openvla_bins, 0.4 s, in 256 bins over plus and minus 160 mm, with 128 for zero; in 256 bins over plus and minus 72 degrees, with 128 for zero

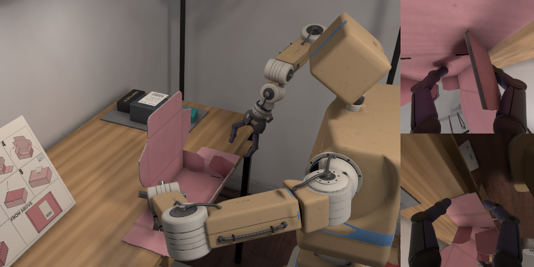R 134 47 1669, -44 77 47, 55 64 -54, 62, tips 0 -40 146, 0 39 146. L -114 193 1424, -11 13 99, -98 -20 -8, 75, tips 0 47 146, 0 -45 145. Base. Camera 897, 3 -87 -49

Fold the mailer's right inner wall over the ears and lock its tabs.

123 142 141 134 125 144 125 128 128 128 128 128 128 128 128 128 128 128 128 152 128 128 128 128 128 128 128 128 128
